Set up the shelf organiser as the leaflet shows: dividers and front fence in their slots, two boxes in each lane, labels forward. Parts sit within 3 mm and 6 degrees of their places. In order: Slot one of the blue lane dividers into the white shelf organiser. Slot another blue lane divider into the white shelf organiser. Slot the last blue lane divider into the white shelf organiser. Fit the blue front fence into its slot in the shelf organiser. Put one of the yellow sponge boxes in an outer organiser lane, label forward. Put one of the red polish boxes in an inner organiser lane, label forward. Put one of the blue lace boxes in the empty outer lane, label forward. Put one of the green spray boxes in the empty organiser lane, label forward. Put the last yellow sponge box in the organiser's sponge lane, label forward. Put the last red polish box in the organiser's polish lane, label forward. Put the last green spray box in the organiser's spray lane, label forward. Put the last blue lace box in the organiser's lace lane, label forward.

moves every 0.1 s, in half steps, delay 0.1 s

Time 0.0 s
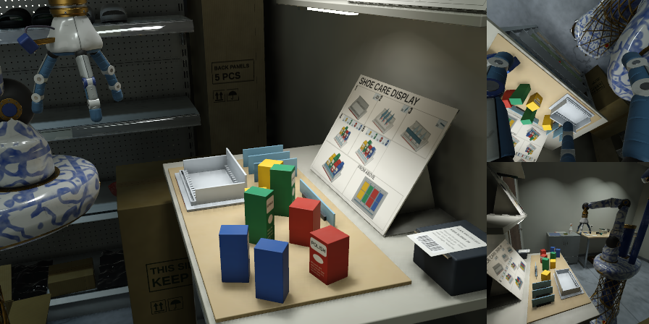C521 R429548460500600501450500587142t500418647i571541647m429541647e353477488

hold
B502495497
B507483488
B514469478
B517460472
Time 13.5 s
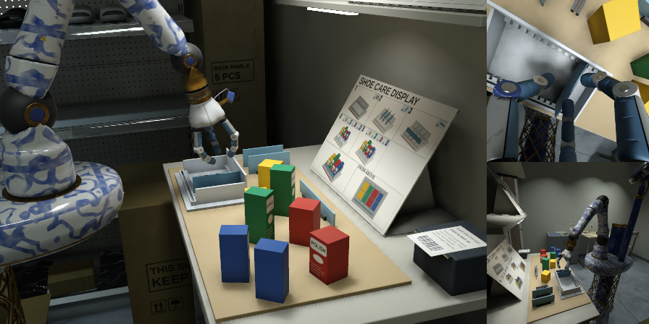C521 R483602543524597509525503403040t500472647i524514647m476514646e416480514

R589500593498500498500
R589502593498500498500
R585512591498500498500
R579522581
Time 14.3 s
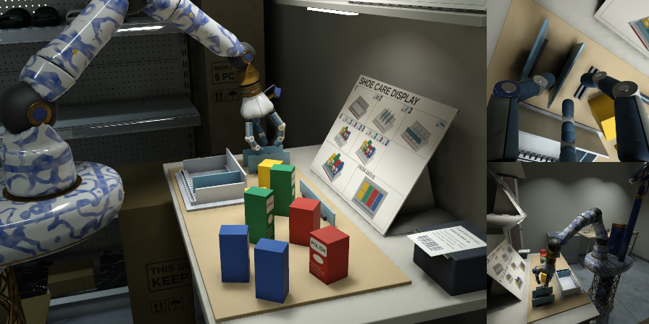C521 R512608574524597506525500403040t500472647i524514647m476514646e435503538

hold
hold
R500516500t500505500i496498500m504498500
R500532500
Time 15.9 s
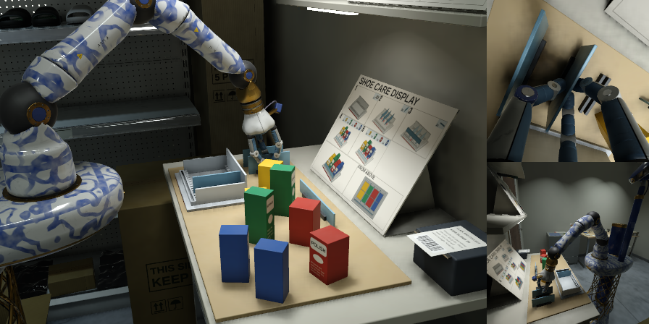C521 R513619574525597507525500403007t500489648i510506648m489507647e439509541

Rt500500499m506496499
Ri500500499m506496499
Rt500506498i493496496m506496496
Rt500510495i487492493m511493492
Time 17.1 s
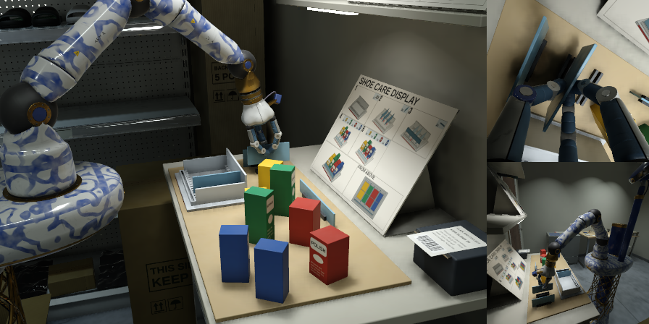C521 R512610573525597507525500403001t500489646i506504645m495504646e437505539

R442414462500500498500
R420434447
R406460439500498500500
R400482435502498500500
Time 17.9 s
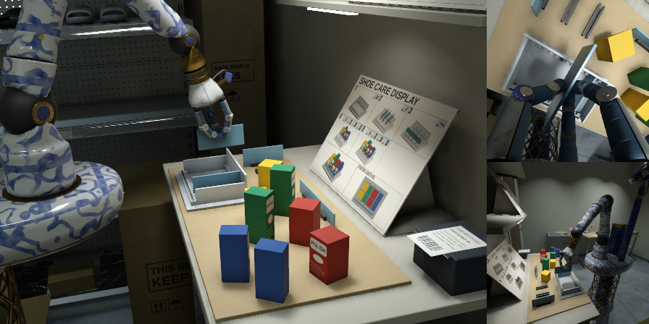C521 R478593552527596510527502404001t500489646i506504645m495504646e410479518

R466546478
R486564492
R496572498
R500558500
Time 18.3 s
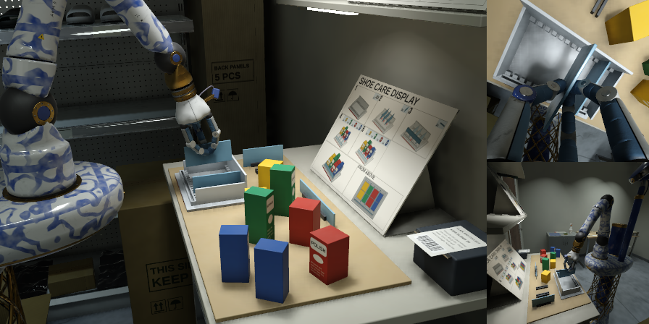C521 R472603548528596510527502404001t500489646i506504645m495504646e409479517

R500536500
R498516498
hold
R500500500
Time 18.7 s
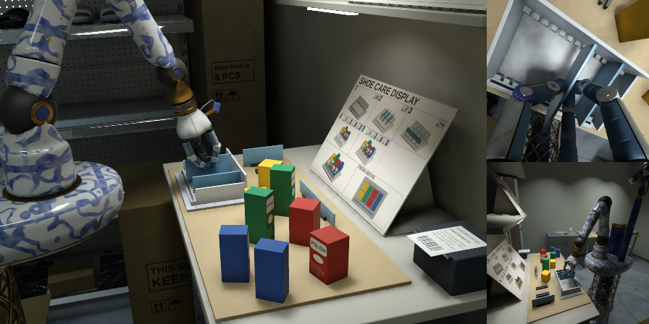C521 R472610548527596509527502404001t500489646i506504645m495504646e415482522

hold
hold
R504502502502500502500
R508506502504502504500
R510508502504502504500
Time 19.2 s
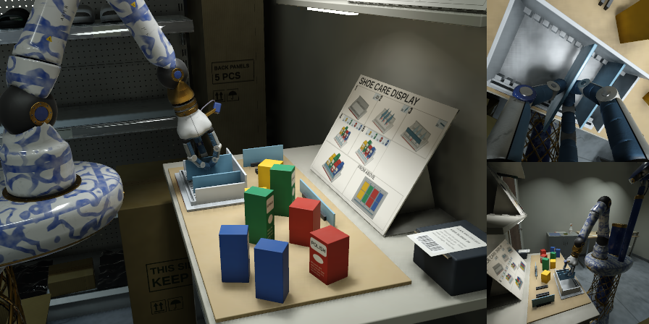C521 R473611548527596510527503404001t500489646i506504645m495504646e415483522

R506508502
R504508502502500502500
R502510500
R502510500
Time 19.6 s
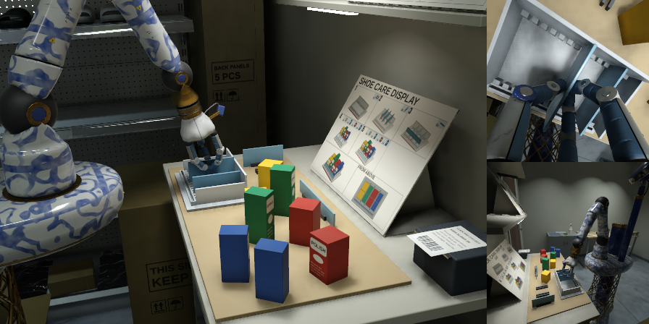C521 R474613549525596512526505404001t500489646i506504645m495504646e419484521

R500510500
R500512500
R500512500
R500510500
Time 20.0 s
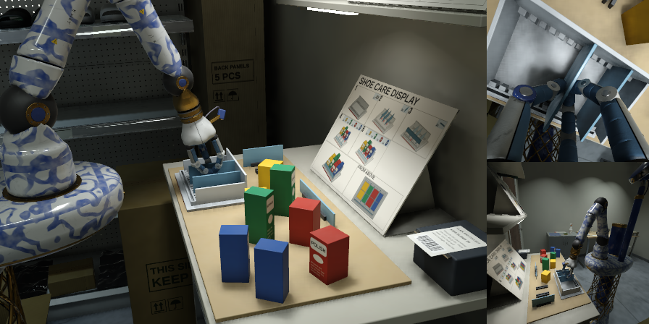C521 R474615548525596512526505404001t500489646i506504645m495504646e421485522

R500510500
R500508498
R500504500
R500502500
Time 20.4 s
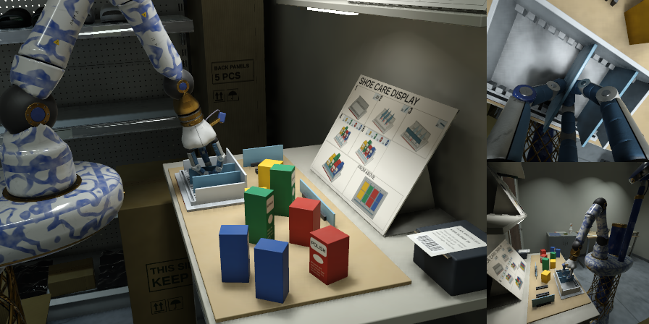C521 R474617548525596512526505404000t500489646i506504645m495504646e423486523

hold
hold
R500500500i487492491m513491490
R500498500t500505496i495496495m505496494
R502498500t500492499i509504500m491504499
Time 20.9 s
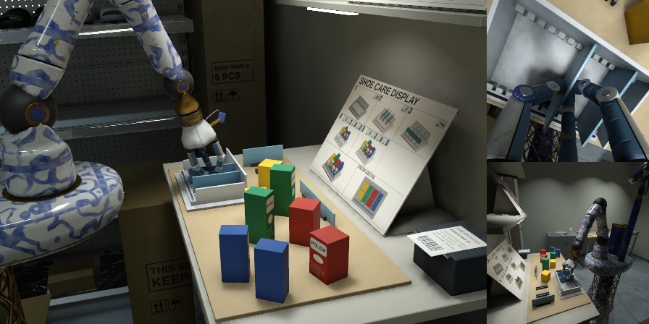C521 R474617548525596512526505404001t500489646i506504645m495504646e423486523

Rt500484500i517509501m482509501
R500498500t500483501i517509502m482509502
Rt500489501i512507502
R500496500t500496500
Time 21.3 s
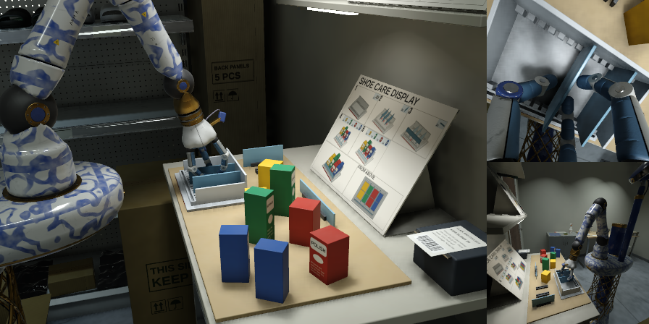C521 R474617548525596512526505404034t500473646i521512646m479512646e423486523

R500492500
R500480500t500501500
R500464500
R504442504e468476474
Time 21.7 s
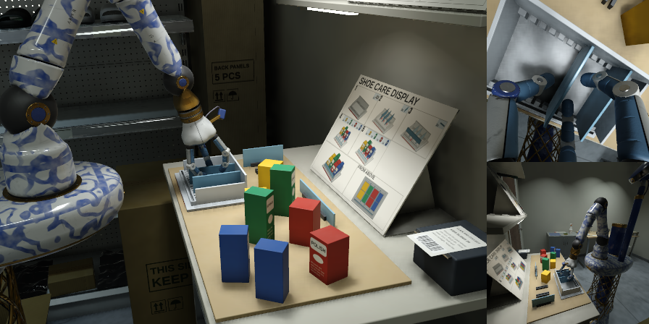C521 R474614548525596512526505404040t500472646i524514646m476514646e421485522

R512432514e466478474
R532448534498500500500
R550474560
R569492580496502500500
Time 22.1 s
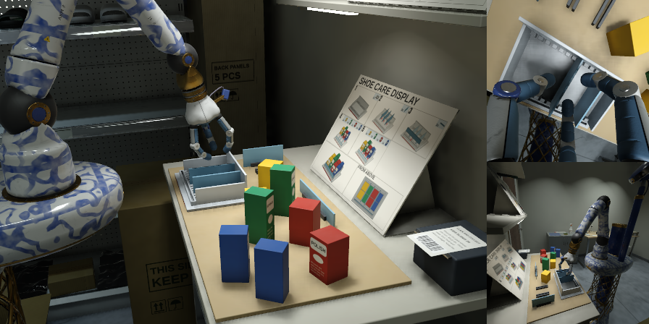C521 R479602554525596512526505404040t500472646i524514646m476514646e415481519

R577498589496502500500
R581500593496500500500
R581502593498500498500
R577512589498500498500
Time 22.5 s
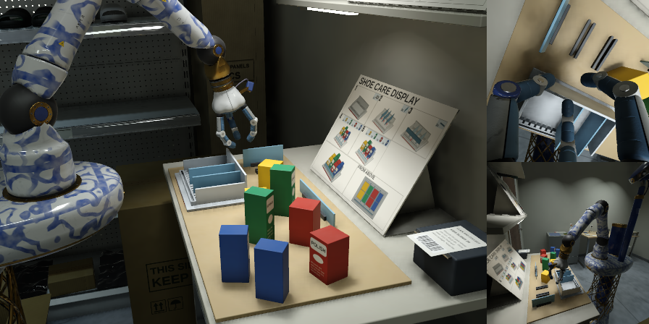C521 R495602572524597508525502403040t500472646i524514646m476514646e424491531

R569524582498500498500
R550532560
R532530536
R514518516
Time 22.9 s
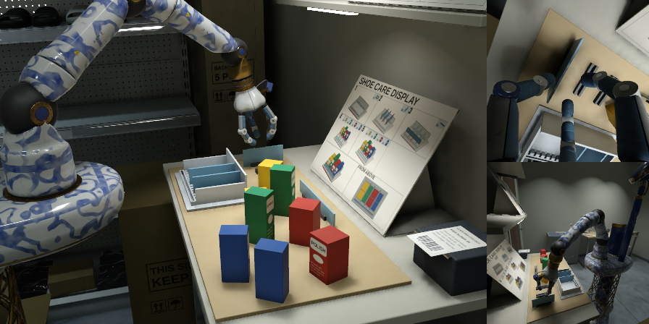C521 R508607587524597506525500403040t500472646i524514646m476514646e433506543

hold
hold
hold
R502514498500502500500t500502500i498499500m502499500
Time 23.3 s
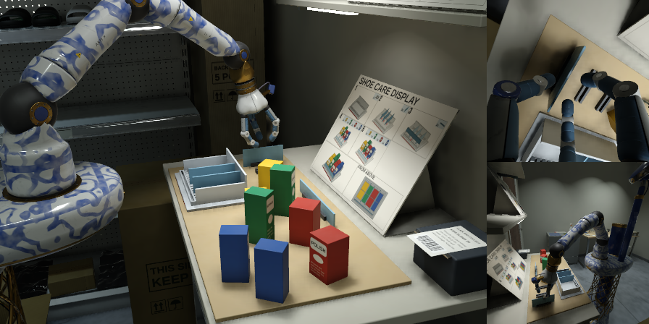C521 R509608589525597507525500403040t500472646i524514646m476514646e435508544

R502530498t500504500i496498500m504498500
R500544500t500504500
R500546500t500504500i496498500m504498500
R500534500t500504500i496498500m504498500
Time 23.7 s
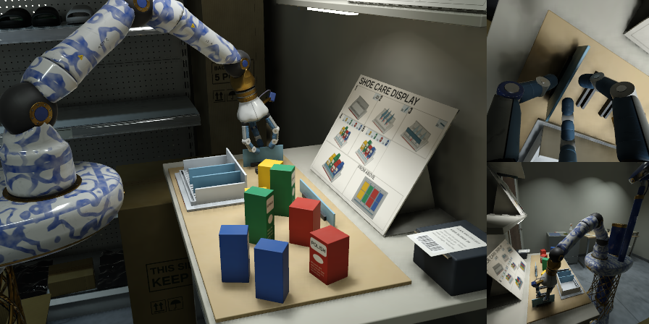C521 R509615588525597506524500403032t500476646i521512646m479512646e436511546

R500518500t500504500i496498500m504498500
Rt500504500i496497500m504498500
Rt500504500i496497500m504498500
Rt500504500i496497500m504498500
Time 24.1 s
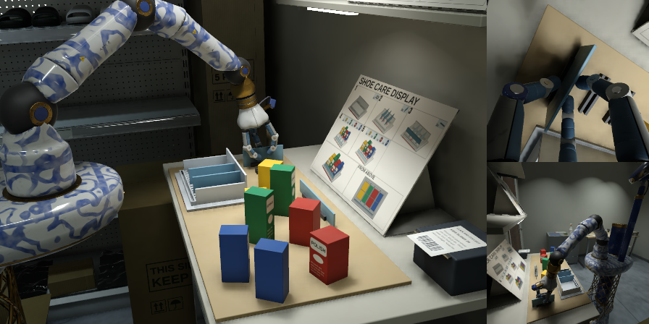C521 R509619588525597506524500403022t500481646i517510647m483510647e437514547

Rt500504500i496498500m504498500
Rt500504500i495498500m504497500
Rt500504500i495498500m504497500
Rt500504500i495497500m504497500
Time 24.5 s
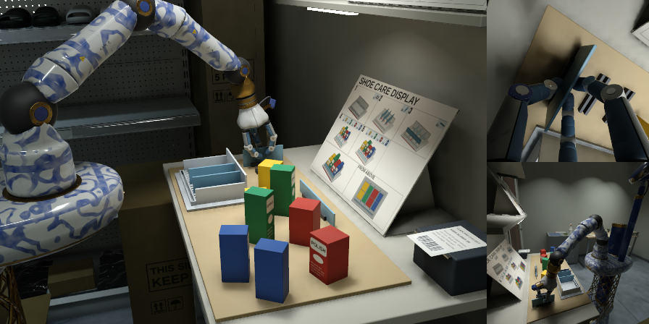C521 R509619588525597506524500403012t500486646i512507647m488507647e437514547

Rt500504500i495497500m505498500
Rt500499500i495497500m505497500
Ri495496499m500500499
Rt500506497i494495496m505496496
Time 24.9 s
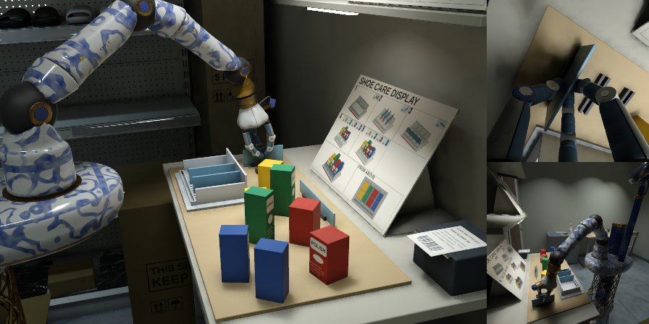C521 R509619588525597506524500403005t500487647i507505648m492505647e437514547

Rt500513494i490493492m511493492
Rt500516492i486491489m516491489
Rt500514493i487491490m515491491
R500496498m513491491
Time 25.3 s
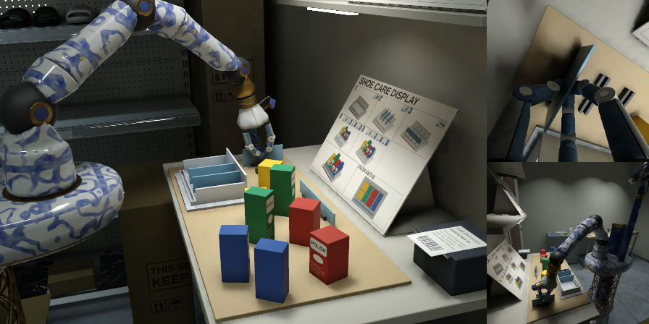C521 R509619588525597506524500403001t500489646i505504646m494505645e437514547

R500484498m514491491
R500466498
R494438496
R486418490
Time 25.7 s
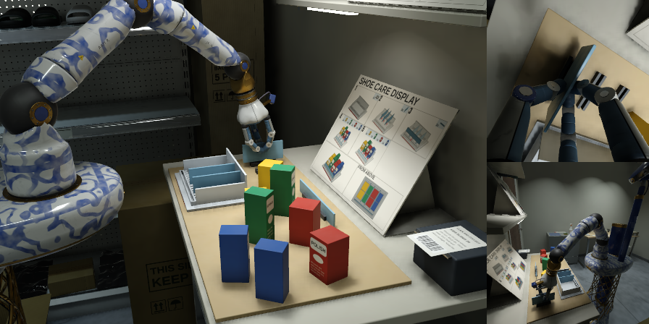C521 R509612588525597507524500403001t500489646i505504646m494505645e435510545

R466408474
R444414456498500498500i488490490
R422434441
R410460431500500498500
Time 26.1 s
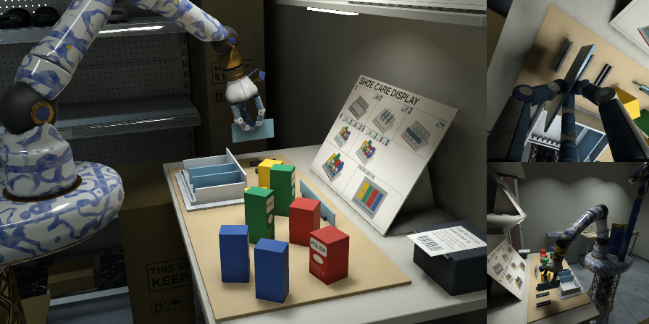C521 R500596582526596507525500403001t500489646i506504646m494504645e427498539

R405482427e436434436
R403494427498500500500
R410502433498500500500
R422508441498500500500i488489491
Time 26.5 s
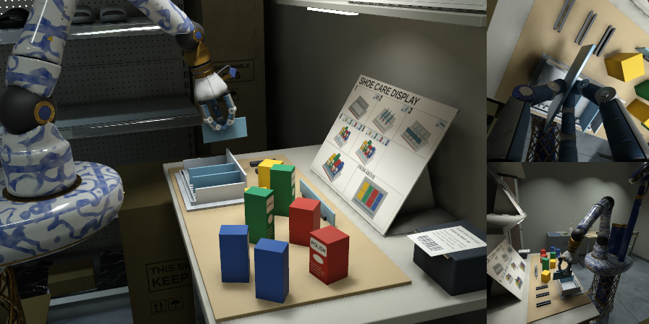C521 R480592567528596507525500403001t500489646i506504646m494505645e412483526

R444526458498500500500
R468546476
R486566490
R496572496
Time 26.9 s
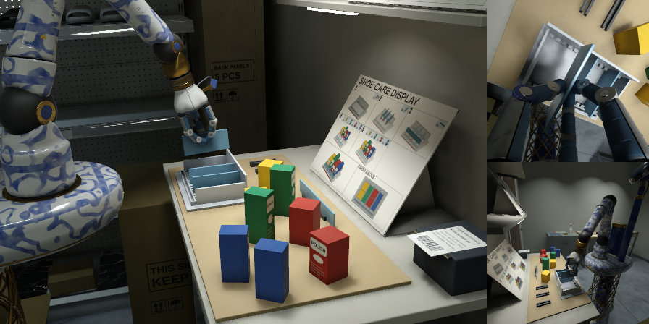C521 R470599559528596507525499403001t500489646i506504646m494504645e406480521

R500558498i489490491m513490490
R500538500
R498518500
hold
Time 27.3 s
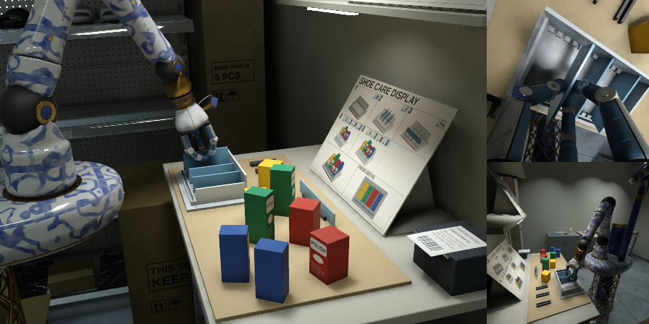C521 R470610559528596506525499403001t500489646i506504646m494504645e411484529

hold
hold
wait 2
R504500502504500502500i489489492m513489490
R508502502506502506500
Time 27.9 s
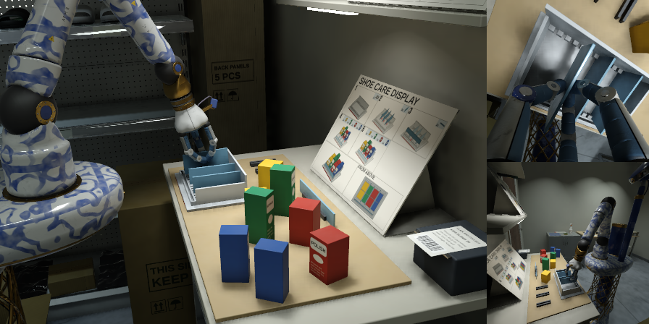C521 R470610559528596507525500403001t500489646i506504646m494504645e412484529

R510504502506502506500
R508508502506502506500
R504510500506502504500
R502510500
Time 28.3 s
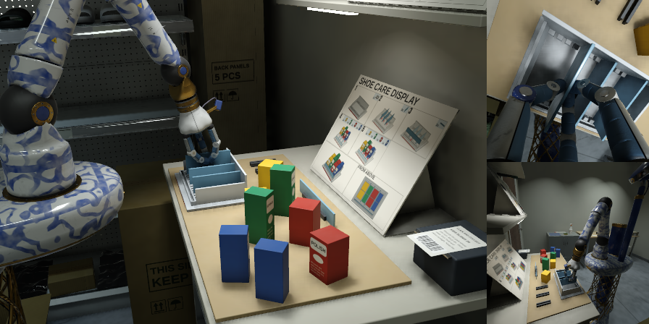C521 R471612559524597510523505403001t500489646i506504646m494504645e416485527

R500510500502500502500
R500512500
R500512500i490489492m513488490
R500510500
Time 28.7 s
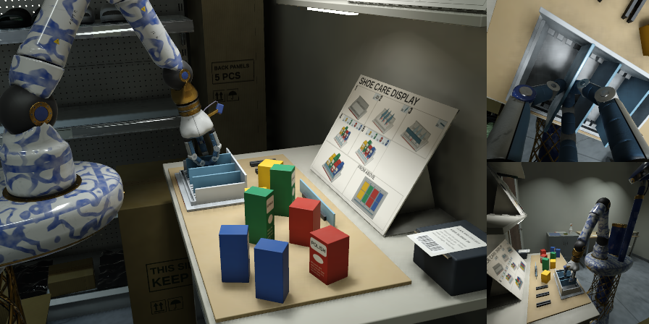C521 R471614559523597512523506403001t500489646i506504646m494504645e419486527

R500510500
R500512500
R500512500
R500508500
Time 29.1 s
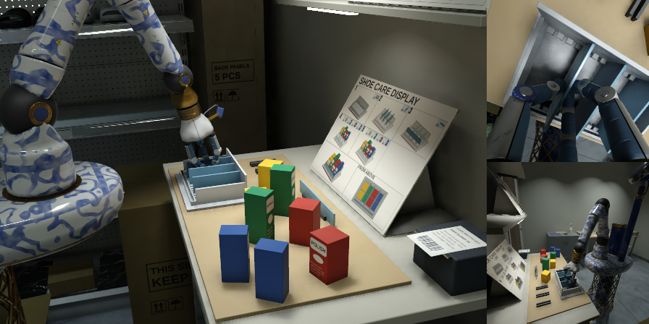C521 R471617559523597512523506403001t500489646i506503646m494504645e420487528

R500504500i491490493
hold
R500500500
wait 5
R500498500t500511495i493492495m510491492
Rt500504498i497497498m504496497
Rt500499500i501500500m499500500
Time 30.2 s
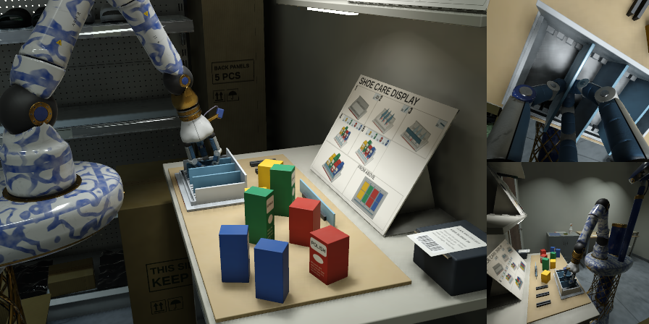C521 R471617559523597512523506403001t500489646i506503646m494504645e421487528

Ri501501500m499501500
Rt500499500i502501500m499501500
Rt500498500i502501500m498501500
R500498500t500495500i506503500m495502500
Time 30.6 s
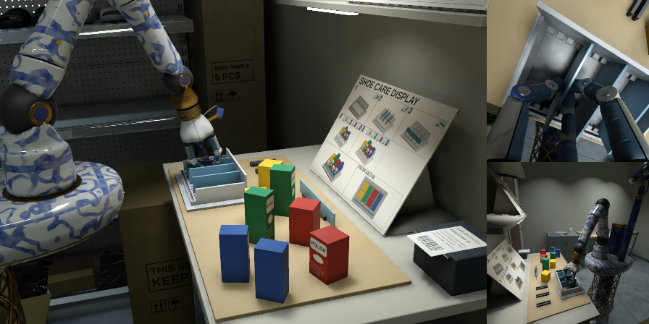C521 R471617559523597512523506403006t500486647i508505646m492506645e421487528

R500492500t500489499i512506500m488506501
R500480500t500486499i515508500m485508501
R502464498t500491500
R510438492498498500500
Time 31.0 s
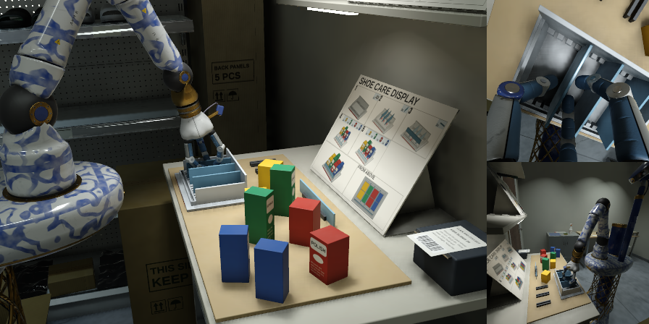C521 R471614559523597512523506403031t500474646i520511646m481511646e420486527

R524418482496494502500
R548408464494490504500
R572410447492484506500m499500500
R588428437492480508500
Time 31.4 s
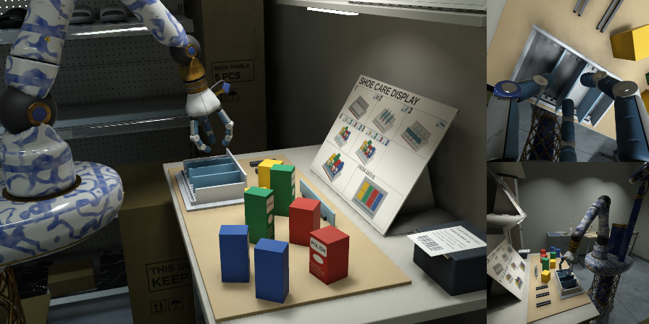C521 R479597554521597510528504404039t500472647i524514646m477514646e415481518

R596450431492478508500
R600476429490478508500
R599492427490478508500
R599500427492476508500
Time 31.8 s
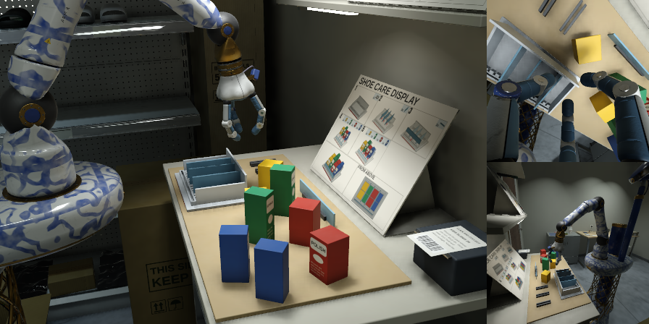C521 R501588538512599506545500411040t500472647i524514646m476514646e427484512

R599502427492476508500
R598502429492476508500
R598506429492478506500
R596524431494478506500
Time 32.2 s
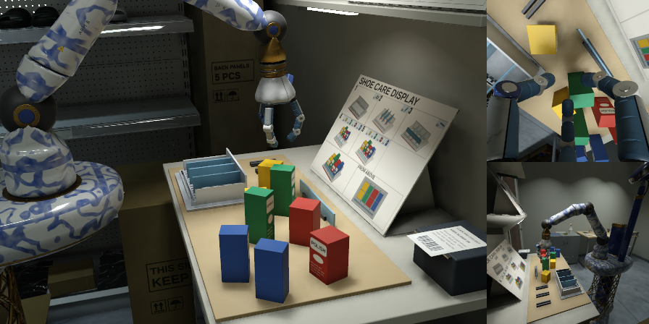C521 R519588524505600503559499419040t500472647i524514646m476514646e440492510

R588544435496480506500
R568564452496484506500
R546578468496488502500
R524582486
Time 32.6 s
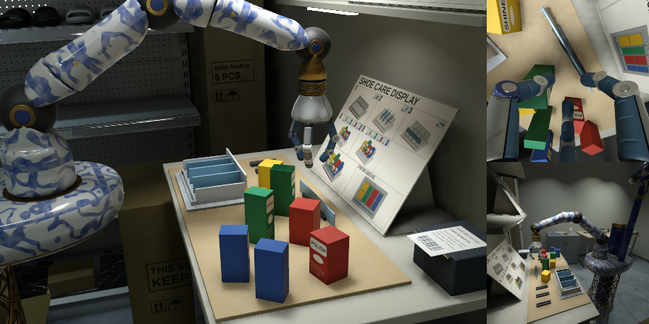C521 R536599512499600500569501428040t500472647i524514646m476514646e457510506

R510578496
R502558502
R500538502
R498518502
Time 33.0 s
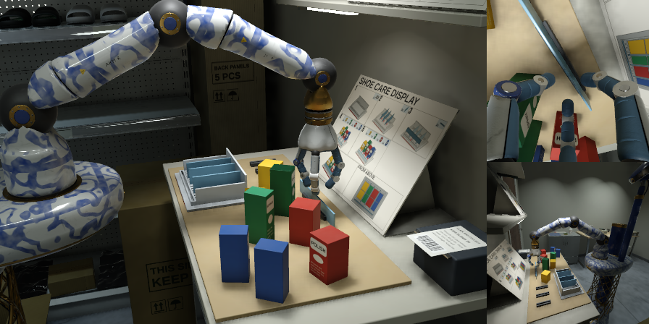C521 R538613511500600500570500429040t500472647i524514646m476514646e463519505

R500504500500500500500
R500498500
hold
R500500500t500503500i498499500m502499500
R500510500t500506500i496498500m504498500
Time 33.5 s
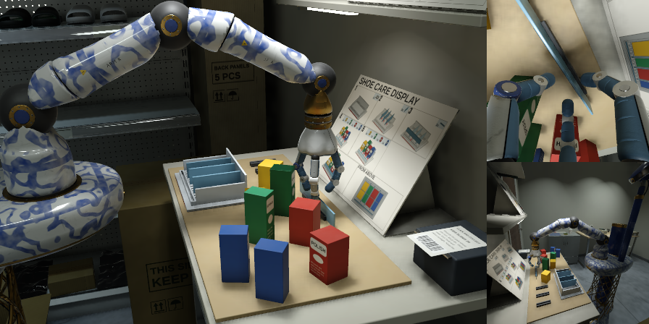C521 R538615511500600500570500429040t500472647i524514646m476514646e463520505

R500522498502500500500
R500530498t500506500i496498500m504498500
R500530500t500506500i496498500m504498500
R500522500t500506500i496498500m504498500
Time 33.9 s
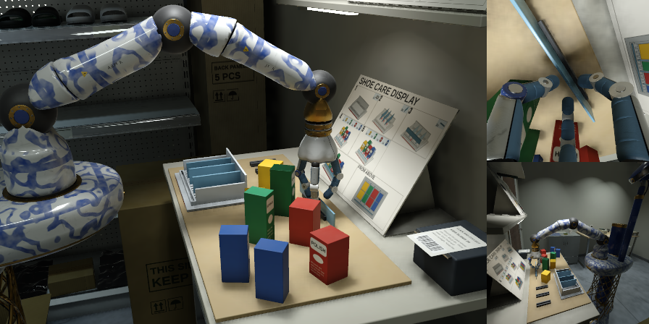C521 R538620510500600500570501429027t500480647i519511646m481511646e465523505

R500512500t500506500i496498500m504498500
Rt500506500i496498500m504498500
Rt500506500i496498500m504497500
Rt500506500i496498500m504497500
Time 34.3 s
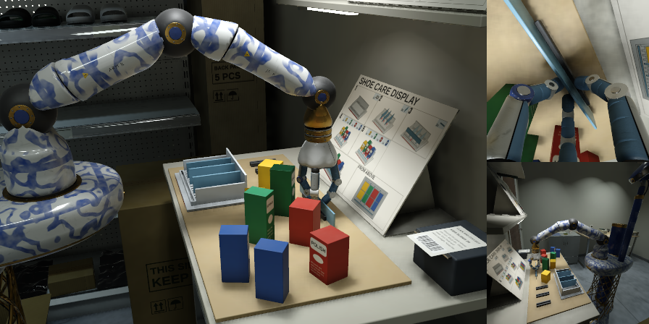C521 R538622510500600500570501429017t500487647i516509647m485509647e465523505

Rt500506500i496498500m504497500
Rt500506500i496497500m504498500
Ri496497500m505498500
Rt500500499i500500499m505498500
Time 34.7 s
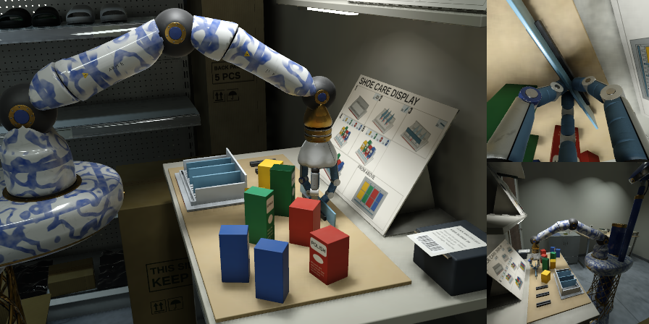C521 R538622510500600500570500429006t500493648i512507647m489506647e465523505

Ri500500499m505497500
Rm505497500
Rt500505498i496497498m503498497
Rt500510496i490494495m509495494
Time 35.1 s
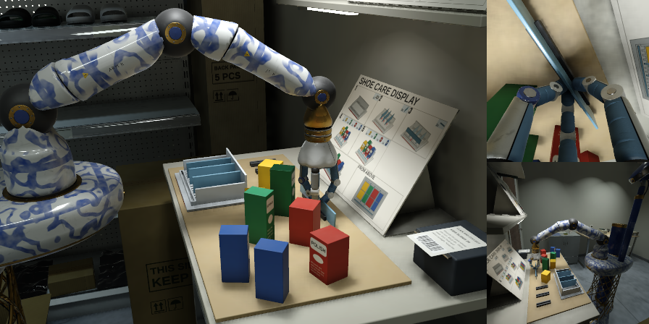C521 R538622510500600500570500429005t500492647i513507647m493504648e465523505

Rt500512495i487492493m511494492
Rt500510495
hold
R500496500t500510494i488492493m511493492
